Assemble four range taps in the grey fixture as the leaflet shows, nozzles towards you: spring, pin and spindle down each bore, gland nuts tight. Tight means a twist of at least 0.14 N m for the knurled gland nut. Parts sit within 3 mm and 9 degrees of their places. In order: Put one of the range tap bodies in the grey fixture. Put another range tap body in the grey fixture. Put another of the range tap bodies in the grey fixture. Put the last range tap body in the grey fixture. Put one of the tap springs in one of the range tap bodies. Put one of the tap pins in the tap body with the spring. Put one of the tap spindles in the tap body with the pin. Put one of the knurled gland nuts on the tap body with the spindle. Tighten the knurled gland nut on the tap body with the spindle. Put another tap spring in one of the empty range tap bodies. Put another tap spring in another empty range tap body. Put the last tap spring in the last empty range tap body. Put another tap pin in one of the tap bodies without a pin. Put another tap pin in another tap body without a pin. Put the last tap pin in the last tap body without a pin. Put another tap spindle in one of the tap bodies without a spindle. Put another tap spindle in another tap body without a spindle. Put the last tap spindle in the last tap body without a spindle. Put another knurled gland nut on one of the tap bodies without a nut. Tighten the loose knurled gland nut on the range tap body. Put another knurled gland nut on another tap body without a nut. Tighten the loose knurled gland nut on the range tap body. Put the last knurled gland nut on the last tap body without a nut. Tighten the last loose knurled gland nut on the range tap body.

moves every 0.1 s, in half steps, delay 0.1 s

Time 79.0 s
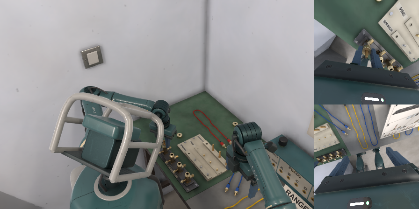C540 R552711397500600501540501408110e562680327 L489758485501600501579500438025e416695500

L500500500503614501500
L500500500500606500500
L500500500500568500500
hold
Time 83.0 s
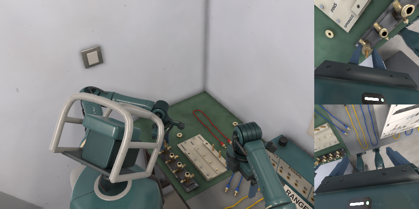C540 R552711397500600501540501408110e562680327 L490758485502600501448502415033e416695500

L500500500500546500500
L500500500501586502500
L500500500501608502500
L500500500501614502500
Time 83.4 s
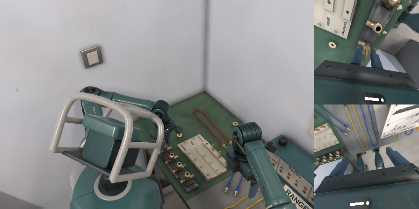C540 R552711397500600501540501408110e562680327 L490759485502600500418502443025e416695500

L500500500501614502500
L500500500503614501500
L500500500503612501500
L498500501503612501500
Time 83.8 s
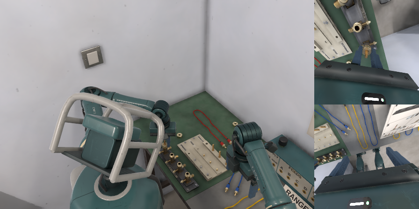C540 R552711397500600501540501408110e562680327 L490759485501600500402501521025e416695500

L498500501501614502500
L498500501501614502500
L498502501503614501500
L498502501503614501500
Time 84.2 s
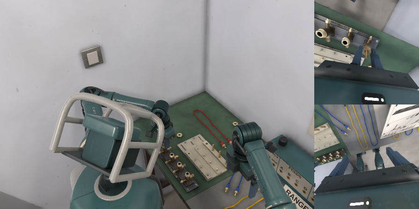C540 R552711397500600501540501408110e562680327 L490759485501600500449501586025e416695500

L499502503503612501500
L499502503504614502500
L499502503503614501500
L499502503503612501500
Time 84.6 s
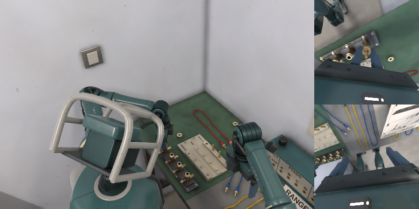C540 R552711397500600501540501408110e562680327 L490759484500600500529499596025e416695500

L501502502503612501500
L501502502503612501500
L501502502503614501500
L501502502503614501500
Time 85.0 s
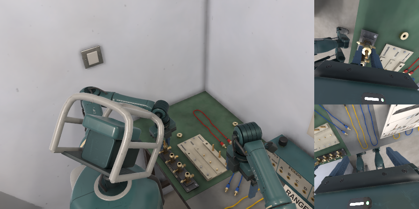C540 R552711397500600501540501408110e562680327 L489759484500600501589499545025e416695500

L501502502503614501500
L501502502502614499500
L501502502502612499500
L503502501502612499500
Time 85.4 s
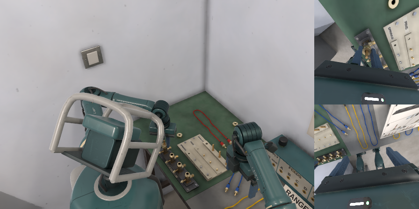C540 R552711397500600501540501408110e562680327 L489759485501600501594499465025e416695500

L503502501503614501500
L503502501503614501500
L502502499502614499500
L500502500502606499500
